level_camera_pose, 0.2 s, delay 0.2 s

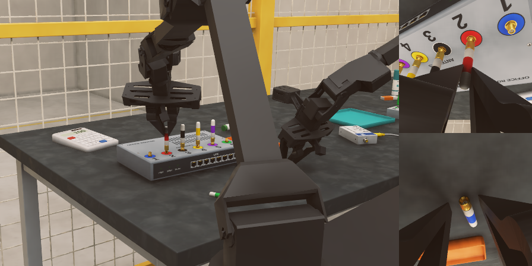R 201 361 1107, -34 86 37, -72 1 -70, 26. L -64 279 1059, 7 86 51, -99 0 13, 7. Camera 376, 0 26 97, 100 -2 0
R550590527466586537428501430026 L484570515507586551401500513007

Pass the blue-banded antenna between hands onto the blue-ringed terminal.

R549590526464586536429500430000 L484570515507586551401500513000
